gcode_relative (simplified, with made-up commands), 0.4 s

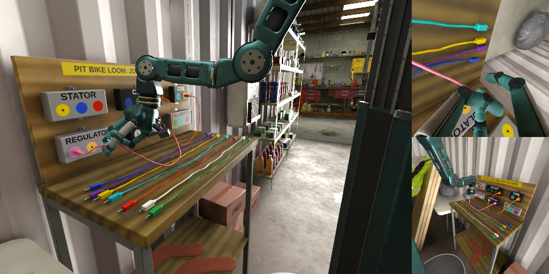R 575 128 90, 50 55 -67, 46 49 74, 32, tips 0 30 107, 19 11 152, -19 11 153. Base. Camera 203 560 267, 25 -93 -27, -97 -25 -2

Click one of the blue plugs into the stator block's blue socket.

G91 G1 X-1.5 Y-4.7 Z12.5 A-3.9 B3.4 C-0.1 S32.2
